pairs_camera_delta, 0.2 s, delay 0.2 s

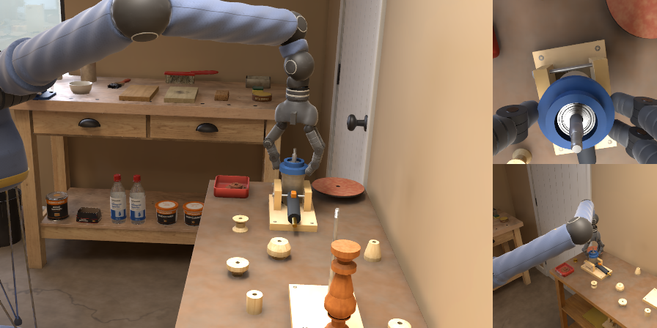R 125 1 1592, -3 94 33, 97 11 -23, 67, tips 0 -45 176, 15 44 178, -15 44 178. Base. Camera 1504, 4 -95 -32

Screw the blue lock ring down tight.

position x=+0 y=-1 z=+1 rotation rx=-0.7 ry=+14.4 rz=+4.9 grip=-15 thumb thumb_x=+0 thumb_y=+18 thumb_z=-3 index index_x=+0 index_y=-13 index_z=-2 middle middle_x=+0 middle_y=-14 middle_z=-2 | base forward=+0 left=+0 turn_left=+0.0
